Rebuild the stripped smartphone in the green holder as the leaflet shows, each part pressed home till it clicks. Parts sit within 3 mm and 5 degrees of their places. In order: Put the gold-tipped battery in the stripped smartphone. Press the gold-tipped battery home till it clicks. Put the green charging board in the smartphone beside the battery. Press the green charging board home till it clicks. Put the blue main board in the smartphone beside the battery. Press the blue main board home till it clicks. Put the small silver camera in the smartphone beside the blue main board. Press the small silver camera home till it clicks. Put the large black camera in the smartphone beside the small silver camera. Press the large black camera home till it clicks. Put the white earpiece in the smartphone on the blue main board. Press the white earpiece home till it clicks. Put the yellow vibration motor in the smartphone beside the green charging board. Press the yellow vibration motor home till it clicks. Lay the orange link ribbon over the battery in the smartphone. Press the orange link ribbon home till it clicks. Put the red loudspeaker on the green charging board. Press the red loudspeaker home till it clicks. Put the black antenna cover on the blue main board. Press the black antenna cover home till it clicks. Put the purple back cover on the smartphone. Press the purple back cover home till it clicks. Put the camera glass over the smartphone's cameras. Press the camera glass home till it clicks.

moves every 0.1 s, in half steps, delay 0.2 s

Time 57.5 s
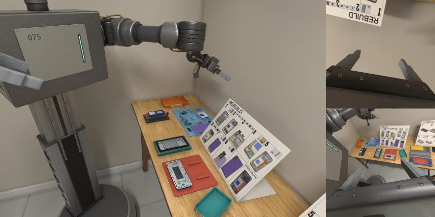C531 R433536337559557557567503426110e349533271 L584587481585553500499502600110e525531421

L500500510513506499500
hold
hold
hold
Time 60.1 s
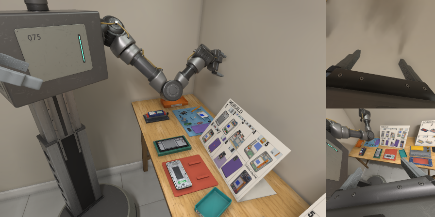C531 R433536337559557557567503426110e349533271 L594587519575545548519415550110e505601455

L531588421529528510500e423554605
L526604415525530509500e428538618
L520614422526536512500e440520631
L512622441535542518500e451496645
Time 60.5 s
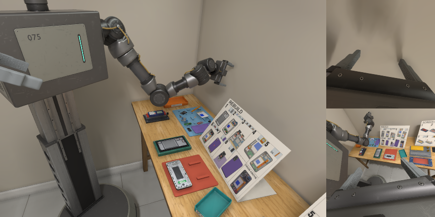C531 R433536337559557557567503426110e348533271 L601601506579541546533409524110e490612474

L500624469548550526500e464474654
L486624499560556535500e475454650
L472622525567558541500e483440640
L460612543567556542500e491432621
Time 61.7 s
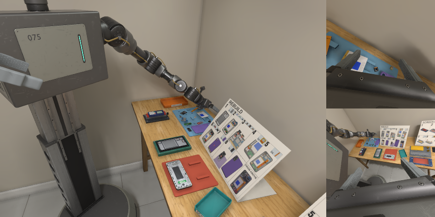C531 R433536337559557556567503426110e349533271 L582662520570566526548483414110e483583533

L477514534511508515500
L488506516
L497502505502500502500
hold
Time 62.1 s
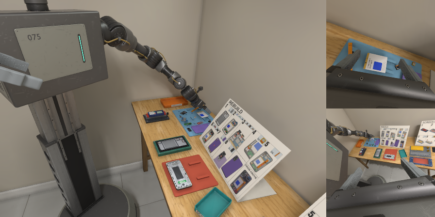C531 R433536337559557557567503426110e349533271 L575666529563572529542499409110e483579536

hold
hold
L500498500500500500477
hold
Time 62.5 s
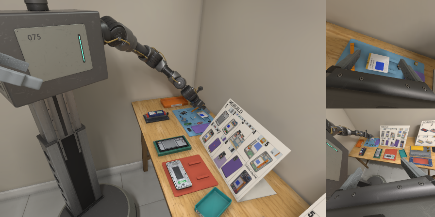C531 R433536337559557556567503426110e349533271 L575666529563572529543500410110e483579536

hold
hold
hold
hold
hold
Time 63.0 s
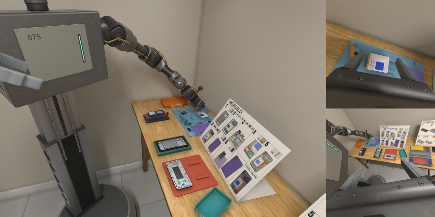C531 R433536337559557556567503426110e349533271 L575666529563572529543500410087e483579536

hold
L498516498
L496530497
L495540497500502500500
L498536498
L496534499
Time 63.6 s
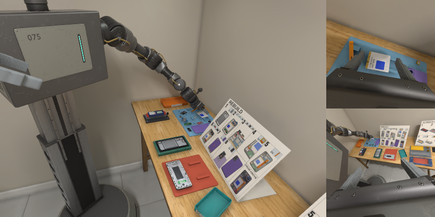C531 R433536337559557556567503426110e349533271 L575671529563572529542500409087e483582534

L498528500
L500516500
hold
L500500500
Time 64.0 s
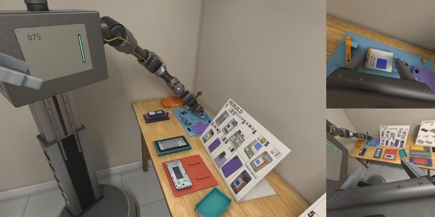C531 R433536337559557556567503426110e349533271 L574676529563572529542500409087e483586531

hold
L500500500500500500495
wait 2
L500498500500500500495
hold
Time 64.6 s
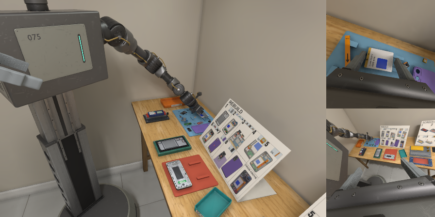C531 R433536337559557556567503426110e349533271 L574676529563572529542500409082e483586531

L500498500500500500495
hold
L500500500500500500495
hold
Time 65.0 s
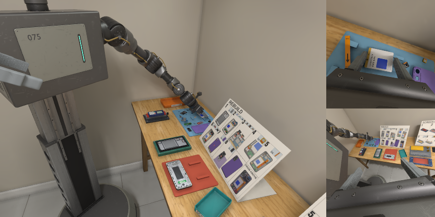C531 R433536337559557556567503426110e349533271 L574676529563572529542500409075e483586531

L500500500500500500495
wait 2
L498480500
L496460497500502500500
L492442488500508500500
L483442474500514500500
L469456455500526498500
L456472436500536500500
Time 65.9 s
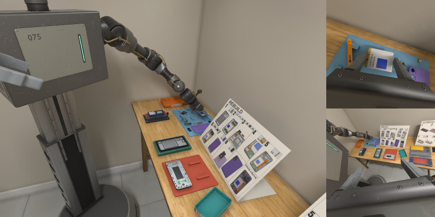C531 R433536337559557557567503426110e349533271 L573669527564572527539500408075e483578537

L450488426500542500500
L448496424500542500500
L448500426500542500500
L446500423500544500500
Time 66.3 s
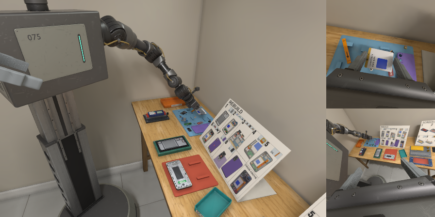C531 R433536337559557557567503426110e349533271 L565664515568572512516500401075e482570542

L446500423498544500500e490490510
L445500423498544500500
L444500425500542500500
L445498423500544500500
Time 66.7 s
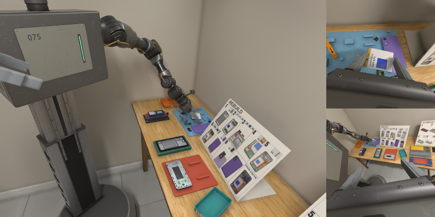C531 R433536337559557556567503426110e349533271 L555664500569572491487500401075e480568544

L445500423500544500500
L445500423498544500500
L444500425498542500500
L442500425500542500500
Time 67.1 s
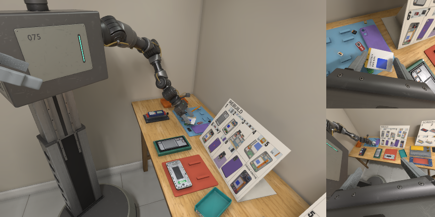C531 R433536337559557556567503426110e349533271 L544664485563572472459500409075e481567544

L442500427500542500500
L440500424500544500500
L442500427500544502500
L442498427500544502500
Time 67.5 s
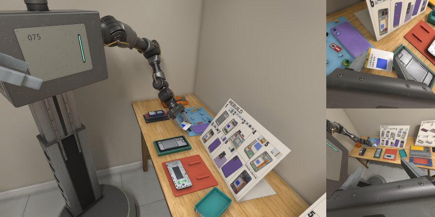C531 R433536337559557556567503426110e349533271 L533664470553572455435500424075e481568543

L441498429500542500500
L439500428498544500500
L441508429500542500500
L444516433500540502500
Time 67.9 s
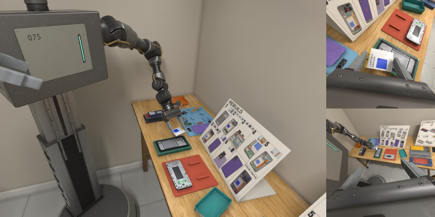C531 R433536337559557556567503426110e349533271 L522664456538572442416500446075e484571541

L457528450500530502500
L475534472500518500500
L490526490
L496512497500502500500
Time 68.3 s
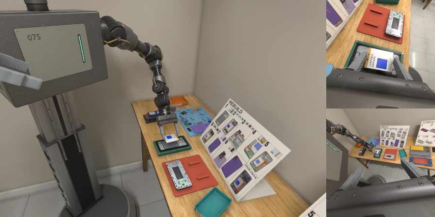C531 R433536337559557556567503426110e349533271 L512668444523572434405500467075e484578537

hold
hold
hold
hold
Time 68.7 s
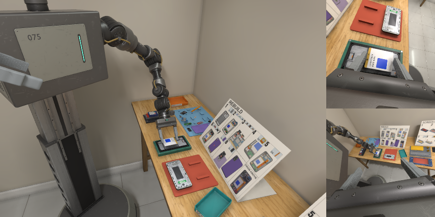C531 R433536337559557557567503426110e349533271 L512670443521572434405500469075e483579536

hold
L502506502
L503514505
L504518503
L502516500
L500510500
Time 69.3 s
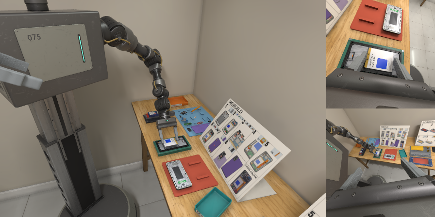C531 R433536337559557556567503426110e349533271 L512672444521572434405500469075e483580535

L500504500500500500510
L500500500500500500507
hold
hold
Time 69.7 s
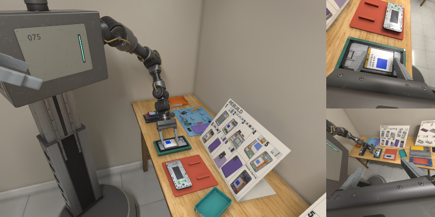C531 R433536337559557556567503426110e349533271 L512673444521572434405500469085e482581535

hold
L500494498
L501488496
L501488496
hold
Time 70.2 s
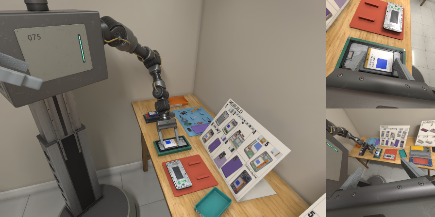C531 R433536337559557556567503426110e349533271 L512673444521572434405500469082e483581535

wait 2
L500500500500500500460
L500500500500500500460
L500500500500500500460
hold
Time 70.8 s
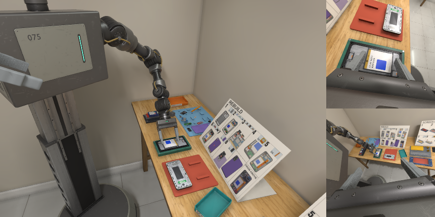C531 R433536337559557556567503426110e349533271 L512672443521572434405500469081e483580535

L500500500500500500460
L500500500500500500460
L500500500500500500462
hold
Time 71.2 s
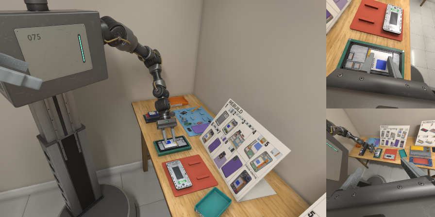C531 R433536337559557556567503426110e349533271 L512672443521572434405500469024e483580535

hold
hold
L500504500
L500510498
L500516498
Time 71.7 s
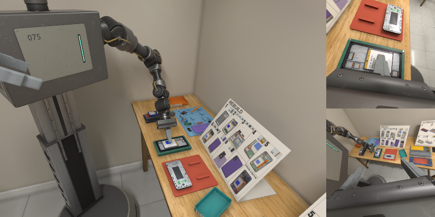C531 R433536337559557556567503426110e349533271 L512672443521572434405500469000e483581535

L503520496
L500522498
L502522498
hold
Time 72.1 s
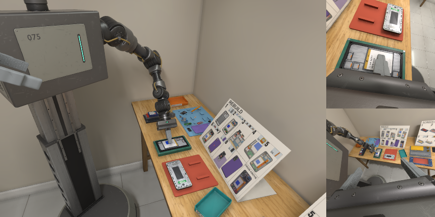C531 R432536338559557557567503426110e349533271 L512673443522571433405500469000e482582534

hold
L502512500
L502502500
L502494502
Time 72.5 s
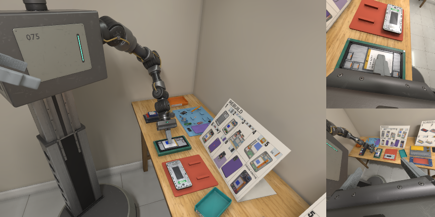C531 R432536337559557557567503426110e348533271 L512673443522571433405500469000e482582534

L502488502
L500494502
L498506502
L498510500
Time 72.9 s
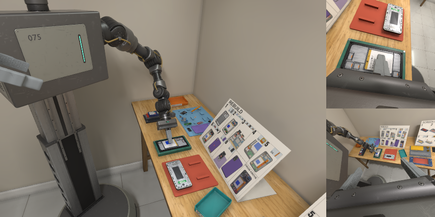C531 R433536337559557556567503426110e349533271 L513672443521572434405500469000e483581535

hold
hold
L500482500
L502462502500498500527
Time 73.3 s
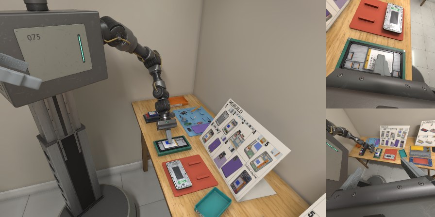C531 R433536337559557556567503426110e349533271 L512673443521572434405500469000e483582535

L509450514500486500500
L519456528500474500500
L526470540502466502500
L531484545502460502500
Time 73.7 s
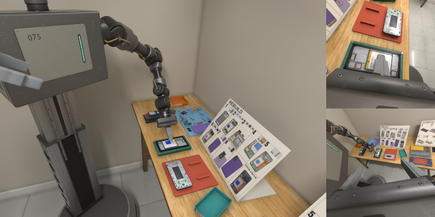C531 R433536337559557557567503426110e349533271 L513666445525572435407500464012e484575538

L533496548500458502500
L535500550500456500500e470504514
L534502552502458500500e471506512
L532500552502456502500e476506509
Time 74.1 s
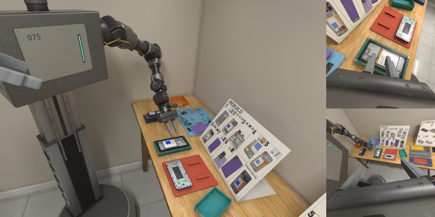C531 R433536337559557557567503426110e349533271 L519663454540573444419499441027e481572541

L532500552502456502500
L530500551502456502500
L530502551502458500500
L530500551502458500500
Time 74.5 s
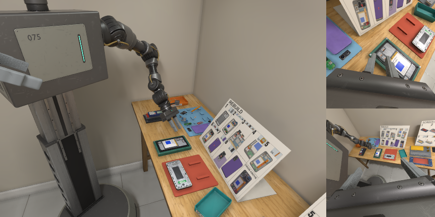C531 R433536337559557556567503426110e349533271 L526663464553574458440498420027e477573543

L530500553502456500500
L532500554502456502500
L530502553502456502500
L530500553502458502500
